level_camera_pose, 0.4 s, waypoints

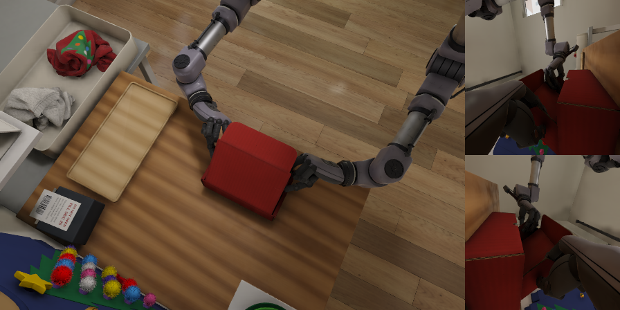R -69 781 285, -9 29 -95, 77 -59 -25, 1, tips 12 39 122, 21 50 124, 5 61 123, -12 43 56, -28 40 51. L 106 788 204, -83 29 -48, 55 60 -58, 4, tips 6 -36 121, 21 -52 123, 5 -59 122, -12 -43 56, -28 -40 51. Base. Camera 890, -3 94 34, 100 3 0
R483695321491529405577441475001t500500500i500500500m500500500r500500500l500500500 L526697301417529452555560442004t500500500i500500500m500500500r500500500l500500500 B500500500

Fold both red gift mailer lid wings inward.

R483696321492529405577441475000t505504499i499494498m500499499 L538694316426540446564564459046t510521502i503475502m500477503r500502509l501502506
